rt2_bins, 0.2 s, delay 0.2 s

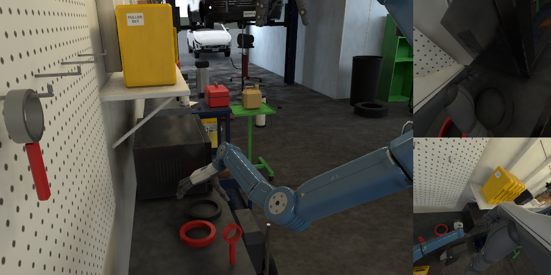R 601 58 834, 0 0 -100, 100 0 0, 136, tips 21 -15 175, 30 148 177, 6 149 178, -18 150 173, -40 147 146. L 932 87 69, 1 0 -100, -94 -35 0, 136, tips 21 40 161, 30 -171 161, 5 -172 162, -18 -173 156, -41 -169 129. Camera 135 1117 851, 56 -75 -35, -81 -59 -3

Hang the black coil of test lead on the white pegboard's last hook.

0 128 128 128 128 128 128 0 128 128 128 128 128 128 128 128 128 128 128 128 128 128 128 128 127 116 128 128 128 1 128 128 128 128 128 128 128 128 128 128 128 128 128 128 128
